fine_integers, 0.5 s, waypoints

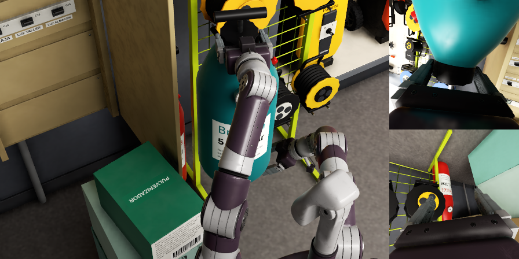R 596 -336 506, 49 50 -71, -71 71 1, 94. L 459 -110 1307, 90 -35 -28, 36 93 0, 92. Camera -488 491 2363, 56 -28 -78, -47 -88 -2
59584,-33634,50614,-9098,22148,3860,9400,45898,-10982,130667,3360,18280,-2583,9213

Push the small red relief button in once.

59574,-33675,50937,-9098,22151,3862,9400,45826,-11039,131420,3292,18019,-2653,8168
